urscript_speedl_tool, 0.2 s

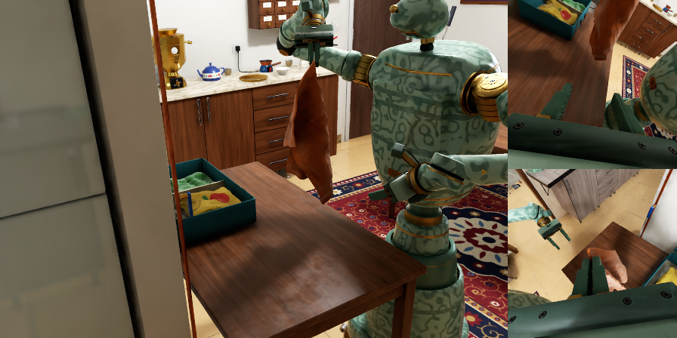R 160 209 1270, -9 65 -76, -99 1 12, 4. L 300 485 995, -38 53 76, 82 -18 54, 63. Base. Camera 1520, -2 38 92, 100 5 0

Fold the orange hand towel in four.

speedl(in_tool([0.000, 0.000, 0.000, 0.00, 0.00, 0.00]), a=5) # right
rq_move(255) # right
speedl(in_tool([0.000, 0.000, 0.000, 0.00, 0.00, 0.00]), a=5) # left
rq_move(109) # left
set_base([0.000, 0.000, 0.00])
